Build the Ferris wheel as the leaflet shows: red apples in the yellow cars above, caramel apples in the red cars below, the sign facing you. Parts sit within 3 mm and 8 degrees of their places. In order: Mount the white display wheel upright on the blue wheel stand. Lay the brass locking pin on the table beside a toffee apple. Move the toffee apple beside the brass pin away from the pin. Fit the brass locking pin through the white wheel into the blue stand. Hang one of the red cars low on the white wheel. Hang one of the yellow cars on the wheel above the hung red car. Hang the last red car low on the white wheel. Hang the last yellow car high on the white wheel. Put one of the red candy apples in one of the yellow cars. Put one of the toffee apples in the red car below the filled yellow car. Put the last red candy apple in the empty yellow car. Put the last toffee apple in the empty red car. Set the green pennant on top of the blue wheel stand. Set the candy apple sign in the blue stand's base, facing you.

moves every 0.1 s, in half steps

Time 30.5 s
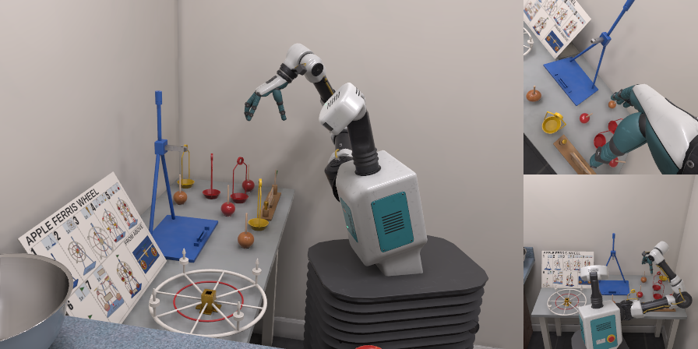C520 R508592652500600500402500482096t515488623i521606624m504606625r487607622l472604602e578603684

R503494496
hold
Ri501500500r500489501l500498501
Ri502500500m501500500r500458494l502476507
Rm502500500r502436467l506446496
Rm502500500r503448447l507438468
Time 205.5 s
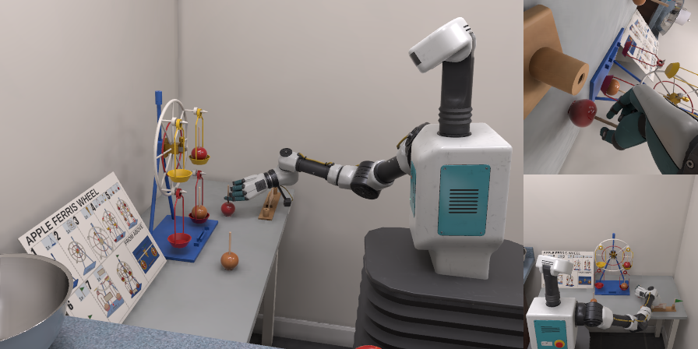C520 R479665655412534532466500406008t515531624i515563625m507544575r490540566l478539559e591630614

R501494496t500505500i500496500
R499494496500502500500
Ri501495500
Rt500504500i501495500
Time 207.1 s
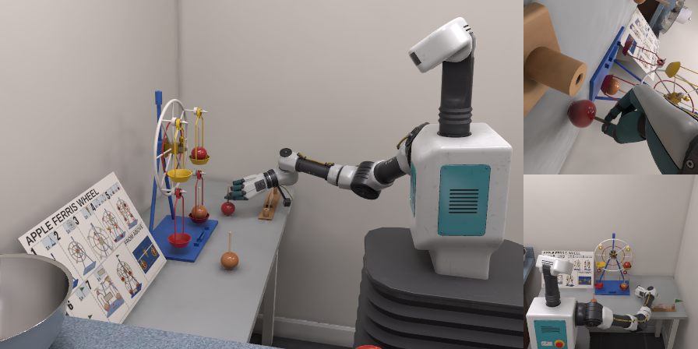C520 R479665655412534532465500406000t515539625i516555626m507544568r490541560l479540554e591630614

R503492496
R501474496
R500452492500498500500
R496432467500496500500
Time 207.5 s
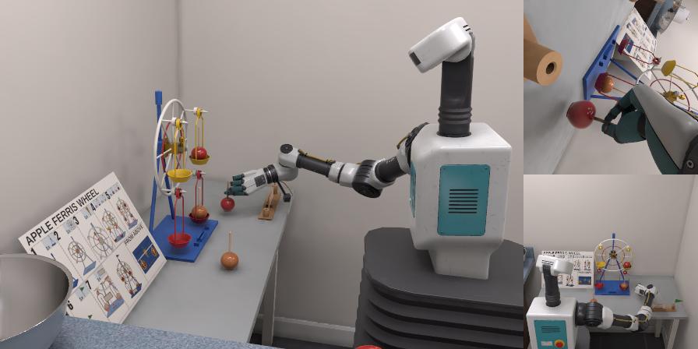C520 R479659654412535532466500406000t515539625i516555626m507544567r490541560l479540554e592629615

R494424440500494500500
R492414417500492500500
R492410407500490500500
R496408399500490500500
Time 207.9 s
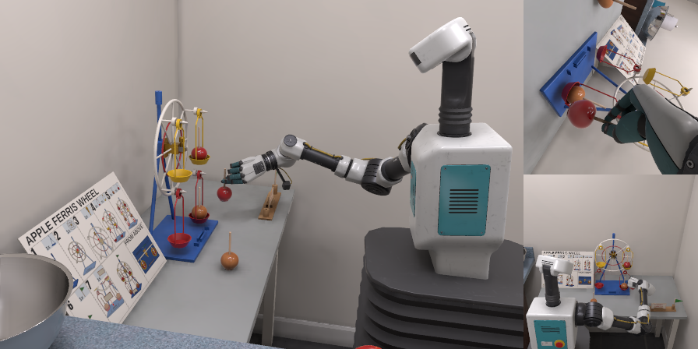C520 R477642637410535526472500404000t515539625i516555626m507544567r490541560l479540554e599628618

R498410398500492500500
R498410398500492500500
R494412397500492502500
R489412394500492502500
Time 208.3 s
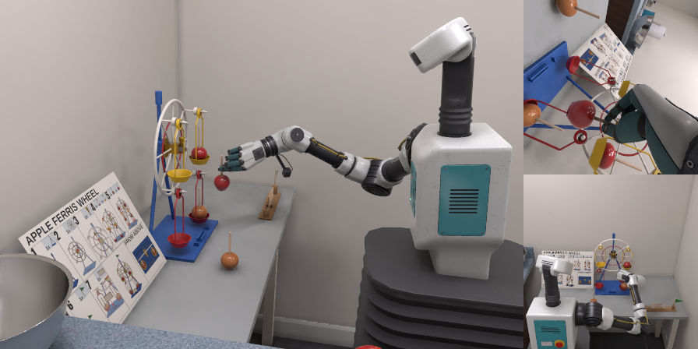C520 R476624615409535522477500403000t515539625i516555626m507544567r490541560l479540554e599629617

R484416395500494500500
R476418395500496500500
R472420396500496500500
R465424399500496500500
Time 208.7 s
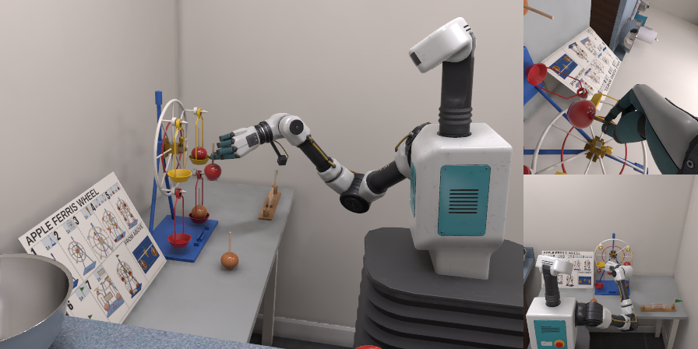C520 R470608594408535519480500402000t515539625i516555626m507544567r490541560l479540554e582637604

R462430407500496500500
R462446423
R468462447500498500500
R483482472
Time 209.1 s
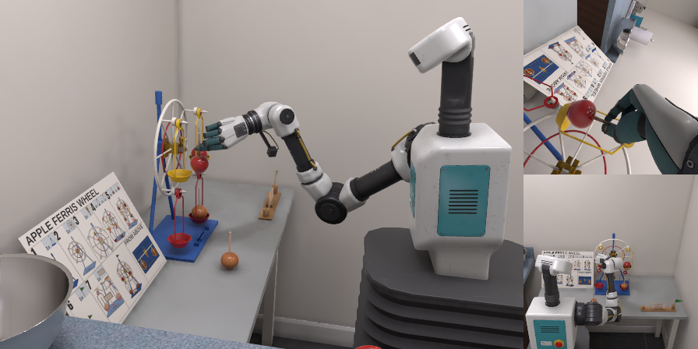C520 R462598580408535517482500402000t515539625i516555626m507544567r490541560l479540554e561638585

hold
hold
R502496498
hold
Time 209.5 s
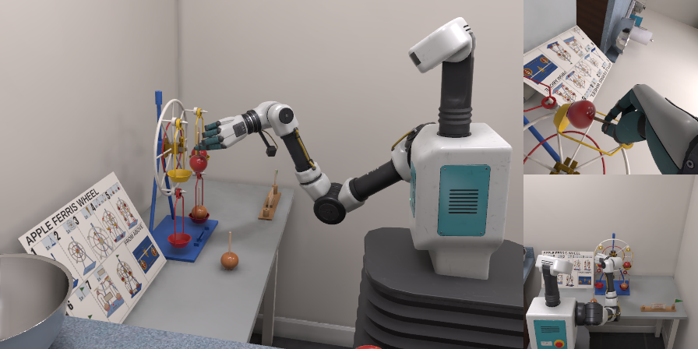C520 R462598580408535517482500402000t515539625i516555626m507544567r490541560l479540554e559638583

hold
hold
R500496498
R498496498
